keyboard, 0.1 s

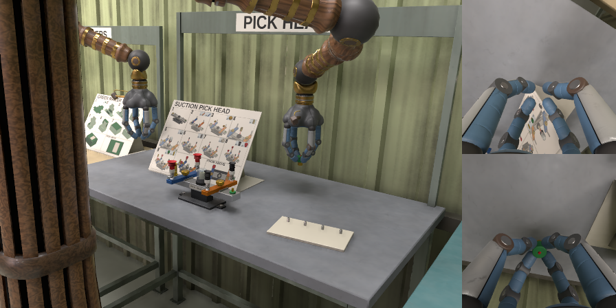R 247 376 1372, 1 100 1, -35 -1 94, 19, tips 0 -19 179, 20 0 179, 0 20 179, -19 0 178. L -345 369 1622, 0 100 0, -53 0 85, 25, tips 0 22 178, 23 0 179, 0 -22 178, -22 0 179. Base. Camera 507, 1 26 96, 100 -3 0

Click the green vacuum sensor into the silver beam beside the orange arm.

R> a11 r1 s19 x15
